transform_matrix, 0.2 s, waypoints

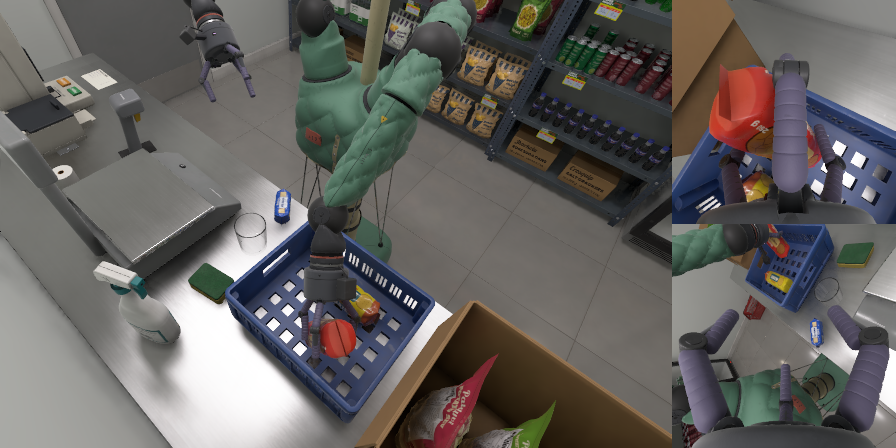R 456 -34 349, 29 79 -54, 85 -47 -22, 102. L 702 454 158, 59 52 -62, 74 -65 16, 95. Camera 898 579 832, -51 -35 -79, -64 76 8
right matrix: 0.433 0.854 0.290 0.456 0.399 -0.470 0.787 -0.034 0.808 -0.225 -0.544 0.349; gripper: 0.102
left matrix: 0.318 0.743 0.589 0.702 0.555 -0.649 0.521 0.454 0.769 0.161 -0.619 0.158; gripper: 0.095

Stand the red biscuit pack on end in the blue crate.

right matrix: 0.432 0.854 0.291 0.456 0.398 -0.470 0.788 -0.034 0.809 -0.224 -0.543 0.349
left matrix: 0.306 0.690 0.656 0.708 0.365 -0.722 0.588 0.469 0.879 0.060 -0.473 0.158; gripper: 0.070
